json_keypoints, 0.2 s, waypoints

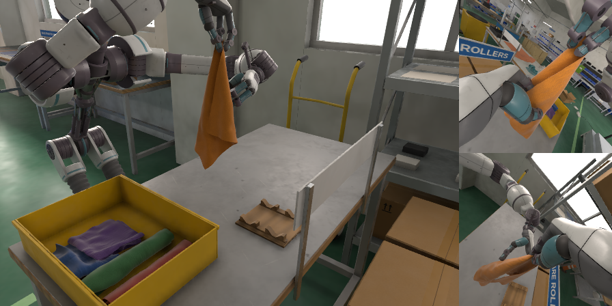R 719 61 1339, 21 -2 -98, 9 100 0, 0, tips 17 51 153, 29 61 154, 7 64 154. L 708 70 1173, -45 -79 -41, -87 49 0, 27, tips 21 -34 153, 30 -82 155, 6 -82 155. Base. Camera 1383 -730 1465, -56 71 -42, 78 62 1
{"right": {"points": [693.7, 63.2, 1456.6, 717.8, 51.3, 1339.2, 719.6, 71.2, 1339.3], "thumb": [16.9, 51.3, 153.2], "index": [29.0, 61.4, 154.4], "middle": [6.5, 64.3, 154.3]}, "left": {"points": [762.5, 165.4, 1222.3, 688.1, 82.1, 1172.6, 728.9, 58.9, 1172.7], "thumb": [21.3, -34.3, 153.4], "index": [29.7, -81.6, 155.0], "middle": [6.1, -81.7, 154.8]}, "base": [0.0, 0.0, 0.000]}

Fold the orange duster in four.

{"right": {"points": [694.9, 61.7, 1453.7, 719.2, 50.7, 1336.3, 719.5, 70.7, 1336.2], "thumb": [24.7, 81.9, 140.3], "index": [28.2, 41.2, 145.4], "middle": [6.9, 55.0, 149.8]}, "left": {"points": [764.4, 166.0, 1202.7, 689.5, 82.0, 1155.0, 730.1, 58.8, 1154.9], "thumb": [21.3, -34.5, 153.4], "index": [29.8, -81.9, 155.2], "middle": [6.0, -81.7, 155.0]}, "base": [-0.2, 0.2, 0.000]}
